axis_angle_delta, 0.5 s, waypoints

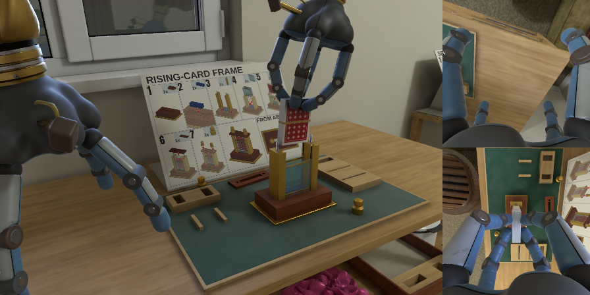R 611 -282 986, 3 33 -94, 64 -73 -24, 23, tips 0 -22 178, 21 1 178, 2 20 178, -21 -2 178. L 546 143 906, 1 -10 -100, -83 56 -7, 195, tips 0 110 179, 110 0 179, 0 -110 179, -110 0 179. Base. Camera 154 155 1127, 81 -47 -35, -52 -85 -5

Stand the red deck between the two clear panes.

right position: 0.1 -0.3 -0.8; gripper: 0.9; thumb: 0.0 0.6 -0.3; index: -0.8 -0.8 -0.4; middle: -0.8 -0.9 -0.4; ring: 1.0 0.8 -0.5
left position: 0.0 0.0 0.0; rotation: 0.00 -0.06 -1.00 0.7
base: 0.0 0.0 0.0
